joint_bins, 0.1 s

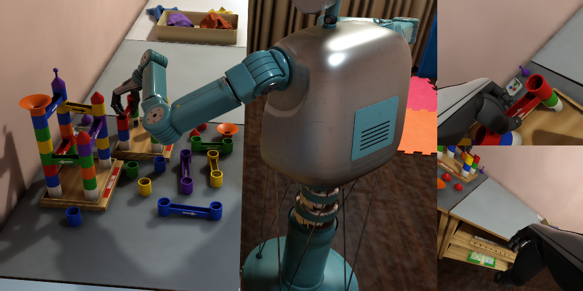R joints 69 73 -69 127 62 -55 28, 460 -251 899, 0 0 -100, 87 50 0, 57, tips 15 11 124, 21 82 126, 4 83 126. L joints 42 49 -28 101 22 -98 70, 536 431 863, -3 1 -100, -63 -78 1, 18, tips 15 -29 124, 20 -61 125, 5 -62 125. Torso joints 255. Base. Camera -737 957 1663, 67 -48 -57, -56 -83 4

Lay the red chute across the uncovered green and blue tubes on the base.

128 128 128 128 128 128 128 152 128 128 128 128 128 128 128 128 128 127 128 128 127 127 129 128 7 128 128 128 128 128 127 128 128 128 128 128 128 128
